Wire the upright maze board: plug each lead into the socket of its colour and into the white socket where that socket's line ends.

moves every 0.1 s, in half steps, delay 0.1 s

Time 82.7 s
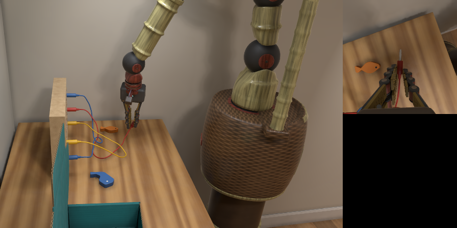C526 R478668564501599517600499498013e533511554

R498442487473466500500
R496446481472466503500
R493448478474466505500
R493452470475466506500
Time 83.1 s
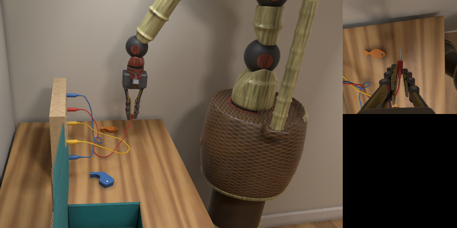C526 R477657561499600499598501521013e539502558

R490456463473466507500
R490462455474466509500
R487468452474468509500
R487470452474468512500
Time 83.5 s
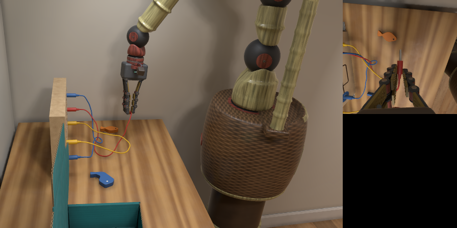C526 R475649554496598482590511542013e544499560

R486470451473468515500
R487470452475468516500
R489470451475468516500
R486470451476470518500
